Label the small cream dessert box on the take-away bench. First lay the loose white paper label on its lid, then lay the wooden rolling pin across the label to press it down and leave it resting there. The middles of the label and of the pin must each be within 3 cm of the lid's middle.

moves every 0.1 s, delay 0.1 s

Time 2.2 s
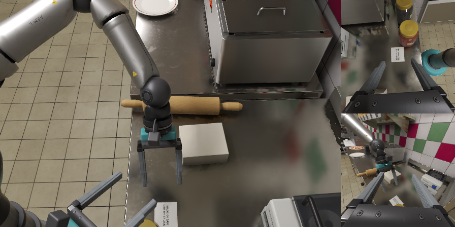C553 R477645311564522574576499435080e399685256 L488688330502585448400501497074e447598405

L501509493502502500500
L501503497501501500500
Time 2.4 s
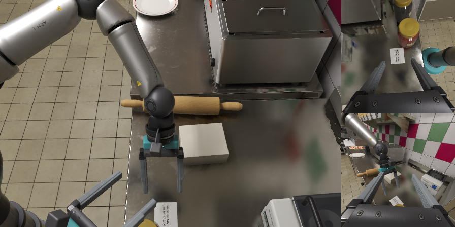C553 R477645311564522574576499435080e399685256 L488691328500587450400500500074e451600400

hold
hold
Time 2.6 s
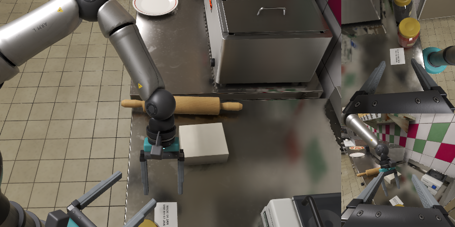C553 R477645311564522574576499435080e399685256 L488692328500587450400500500074e452600399

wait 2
R500502500
R500506500e500506500 L500499500e498501501
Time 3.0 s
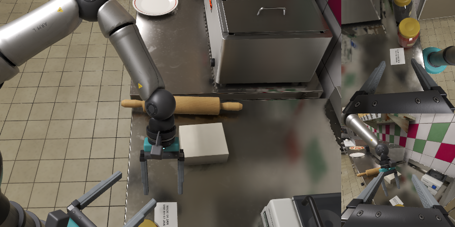C553 R477645311564522574576499435080e399685256 L488692328500587450400500500074e452600399

R500511500e501511500 Le496504502
R500513500e501514500 Le495506503
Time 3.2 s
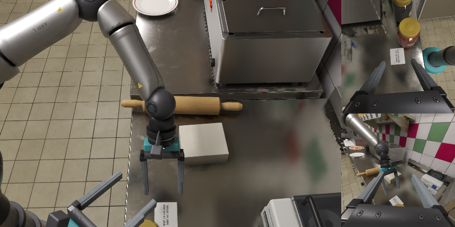C553 R477646311564522574576499435080e399686256 L488691328500587450400500500074e452600399

R500515500e501516500 L500499500e495507503
R500517500e501518500 Le494508503
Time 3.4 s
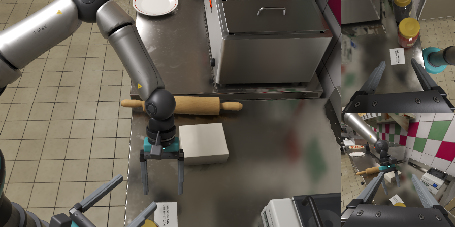C553 R477650311564522574576499435080e399690256 L488692328500587450400500500074e451602400

R500519500e501519500 L499500501e494509503
R500519500e501519500 Le494510503
